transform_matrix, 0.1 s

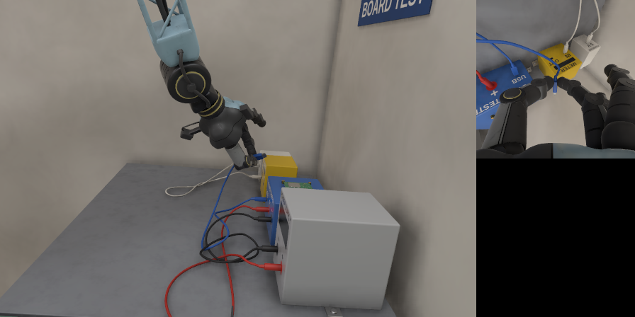R 911 -75 138, 72 17 -68, 40 69 60, 4, tips 0 -15 175, 30 94 176, 0 12 178, -30 95 176. Camera 413 -744 378, 55 79 -29, 83 -55 7
matrix: -0.566 0.405 0.718 0.911 0.703 0.691 0.165 -0.075 -0.430 0.599 -0.676 0.138; gripper: 0.004; thumb: 0.000 -0.015 0.175; index: 0.030 0.094 0.176; middle: 0.000 0.012 0.178; ring: -0.030 0.095 0.176

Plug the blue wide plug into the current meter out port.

matrix: -0.595 0.388 0.704 0.923 0.723 0.641 0.258 -0.082 -0.351 0.662 -0.662 0.140; gripper: 0.000; thumb: 0.000 -0.010 0.173; index: 0.030 0.095 0.176; middle: 0.000 0.002 0.174
